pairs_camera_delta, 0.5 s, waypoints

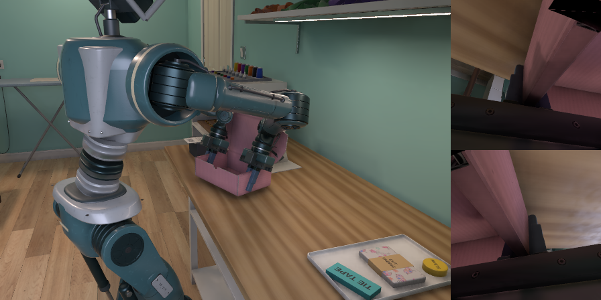R 73 123 1220, -35 94 1, 66 25 -71, 9. L -75 66 1387, -35 94 0, 64 24 -73, 9. Base. Camera 530, 1 -95 -31

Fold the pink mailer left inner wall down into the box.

R: position x=+0 y=+0 z=-1 rotation rx=+0.4 ry=-0.2 rz=-0.3 grip=-2 | L: position x=+0 y=+0 z=-1 rotation rx=-0.3 ry=+0.2 rz=+0.3 grip=-2 | base forward=+3 left=-3 turn_left=+1.9
